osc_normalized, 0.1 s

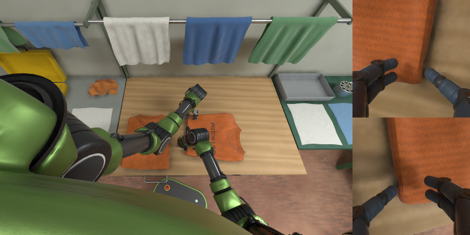R 376 60 857, 16 -15 -98, 31 -93 19, 40, tips 0 -29 146, 12 27 147, -12 28 147. L 561 124 856, 0 -21 -98, -34 92 -19, 40, tips 0 29 145, 12 -28 147, -12 -28 146. Base. Head 22 62. Camera 93 25 1744, 43 18 -88, 37 -93 0

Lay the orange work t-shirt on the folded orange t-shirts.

[-0.006, 0.004, -0.034, -0.003, 0.004, 0.004, 0.37, 0.000, 0.000, 0.000, 0.000, 0.000, 0.000, 0.000, 0.000, 0.000, -0.004, 0.007, -0.033, 0.002, -0.004, 0.006, 0.36, 0.000, 0.000, 0.000, 0.000, 0.000, 0.000, 0.000, 0.000, 0.000, 0.000, 0.000, 0.000, 0.000, 0.000]
